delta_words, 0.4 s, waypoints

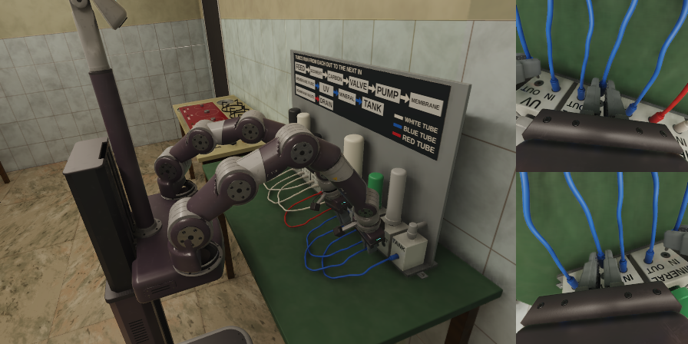R 294 702 797, 20 94 29, -32 -21 92, 13. L 250 701 921, 34 94 -9, -33 21 92, 13. Base. Camera 759, -4 46 89, 100 9 0

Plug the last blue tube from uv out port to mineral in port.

R right 15 away 2 tipright 1 close 13 L right 12 away 8 tipaway 0 close 13 B500500500
